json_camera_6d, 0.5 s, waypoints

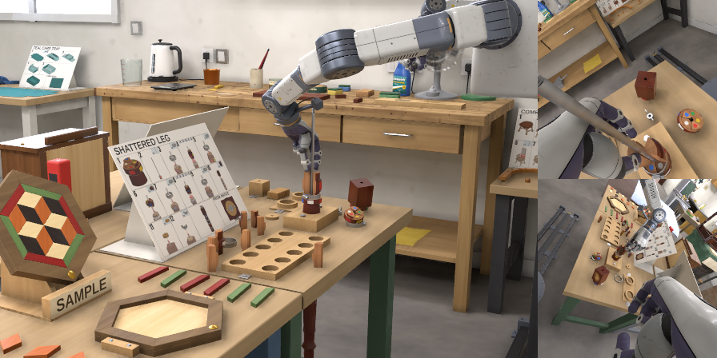R 459 -336 2367, 0 97 23, -72 16 -67, 16, tips 17 25 106, 17 69 108, 7 43 74, -10 40 66, -22 39 60. L 114 -36 2072, 11 99 10, -50 14 -85, 19, tips 15 -30 125, 24 -64 125, 7 -64 126, -10 -41 63, -21 -39 58. Base. Camera 587, 0 -97 -23
{"right": {"position": [0.459, -0.336, 2.367], "rotation": [0.692, 0.170, -0.702, -0.722, 0.157, -0.674], "gripper": 0.016, "thumb": [0.017, 0.025, 0.106], "index": [0.017, 0.069, 0.108], "middle": [0.007, 0.043, 0.074], "ring": [-0.010, 0.040, 0.066], "little": [-0.022, 0.039, 0.060]}, "left": {"position": [0.114, -0.036, 2.072], "rotation": [0.856, -0.046, -0.514, -0.504, 0.139, -0.852], "gripper": 0.019, "thumb": [0.015, -0.030, 0.125], "index": [0.024, -0.064, 0.125], "middle": [0.007, -0.064, 0.126], "ring": [-0.010, -0.041, 0.063], "little": [-0.021, -0.039, 0.058]}, "base": [0.000, 0.000, 0.000]}

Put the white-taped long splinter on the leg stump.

{"right": {"position": [0.459, -0.336, 2.367], "rotation": [0.692, 0.170, -0.702, -0.722, 0.157, -0.674], "gripper": 0.017, "thumb": [0.017, 0.024, 0.106], "index": [0.017, 0.069, 0.108], "middle": [0.007, 0.043, 0.075], "ring": [-0.010, 0.040, 0.066], "little": [-0.021, 0.039, 0.060]}, "left": {"position": [0.114, -0.041, 2.071], "rotation": [0.857, -0.047, -0.514, -0.504, 0.140, -0.853], "gripper": 0.019, "thumb": [0.015, -0.030, 0.125], "index": [0.024, -0.064, 0.125], "middle": [0.006, -0.064, 0.126], "ring": [-0.010, -0.040, 0.066], "little": [-0.021, -0.039, 0.059]}, "base": [0.000, 0.000, 0.000]}
